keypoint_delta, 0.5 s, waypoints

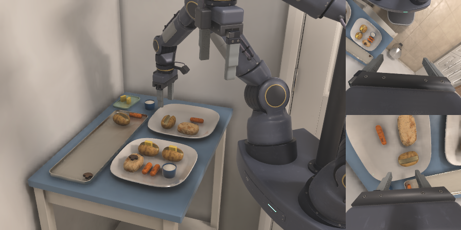R -23 662 1398, 1 100 0, -49 1 -87, 64. L 91 284 779, 0 100 0, 34 0 -94, 110. Base. Camera 766, 0 46 89, 100 -1 0

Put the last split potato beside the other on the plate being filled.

R377504498509500493489500506 L500500500500500500500500500 B500500500
